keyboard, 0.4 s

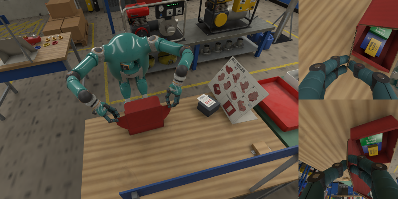R -265 807 594, 56 82 -8, 8 5 100, 0, tips 0 -7 145, 12 6 146, -12 9 146. L 68 810 688, -32 89 -33, -66 4 75, 0, tips 0 7 144, 12 -6 145, -12 -9 146. Base. Camera 1812, -6 73 68, 100 8 0

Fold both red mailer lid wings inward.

R> d4 f4 w27 k1 e22 l1 L> a20 f2 w20 k2 q20 j1
